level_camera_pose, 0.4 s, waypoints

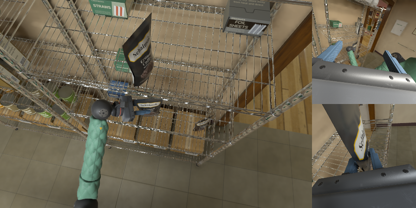R -57 861 358, 91 38 19, 20 -1 -98, 31. L -708 339 -105, 86 7 50, 51 -2 -86, 110. Camera 1382, -1 92 40, 100 2 0
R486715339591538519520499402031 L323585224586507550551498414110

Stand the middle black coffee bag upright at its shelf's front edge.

R485719339591538519521499402024
